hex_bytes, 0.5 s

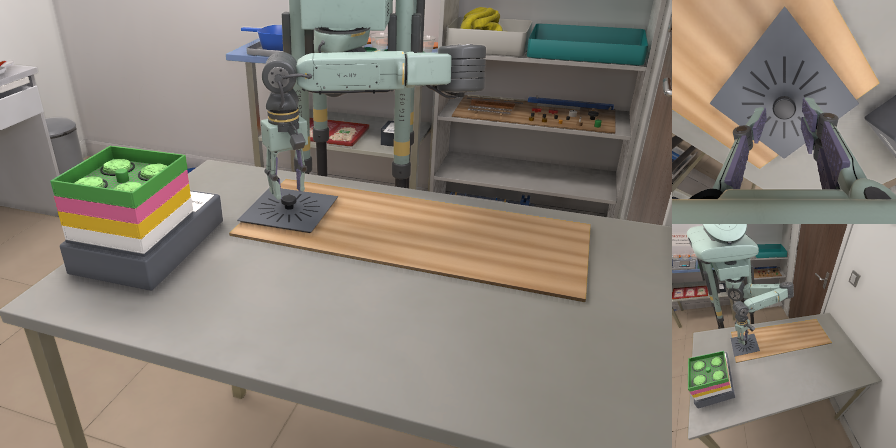R -116 586 1222, 0 100 0, -90 0 -43, 45. Base. Camera 656, -1 49 87, 100 2 0

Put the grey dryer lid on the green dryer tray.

8048009258008008009EF800800800
